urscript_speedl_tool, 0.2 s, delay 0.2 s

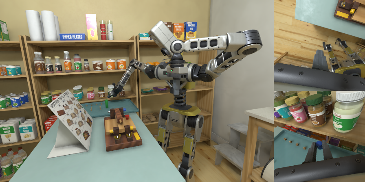R -317 354 1501, -64 51 57, 66 -1 75, 18. L 184 152 669, 0 100 0, -28 0 96, 0. Base. Camera 439, -1 20 98, 100 4 0

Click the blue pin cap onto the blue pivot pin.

speedl(in_tool([-0.074, -0.182, -0.186, -0.04, -0.74, -0.55]), a=5) # right
rq_move(254) # right
speedl(in_tool([0.076, 0.187, 0.085, -0.25, 0.33, 0.40]), a=5) # left
rq_move(255) # left
set_base([0.000, 0.000, 0.00])
